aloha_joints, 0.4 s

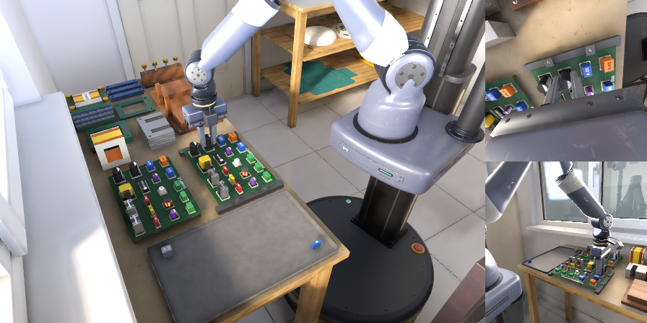R joints 44 51 85 0 43 58, 405 -331 46, 0 0 -100, -98 20 0, 21. Torso joints 487. Base. Camera 832 337 655, -48 -58 -66, -76 65 -2
[0.766, 0.896, 1.481, 0.000, 0.759, 1.007, 0.19, 0.487, 0.000, 0.000, 0.000]

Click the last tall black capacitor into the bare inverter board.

[0.763, 0.900, 1.483, 0.000, 0.755, 0.859, 0.00, 0.487, 0.000, 0.000, 0.000]
